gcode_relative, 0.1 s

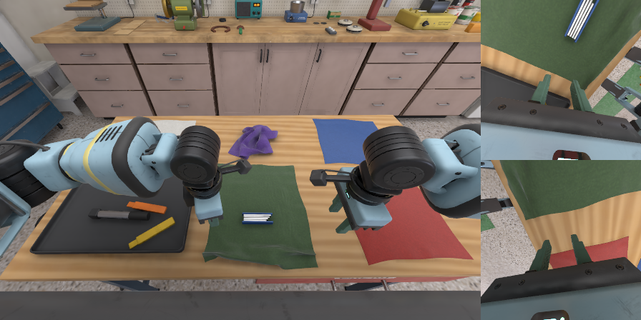R 349 -226 950, 0 -1 -100, 100 -1 0, 40. L 370 67 934, 0 -1 -100, -97 -23 0, 39. Base. Head 0 49. Camera 169 0 1358, 66 0 -75, 0 -100 0

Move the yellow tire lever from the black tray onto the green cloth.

T2 G91 G1 X-2.7 Y17.3 Z0.4 A-0.1 B-0.2 C2.3 S39.3
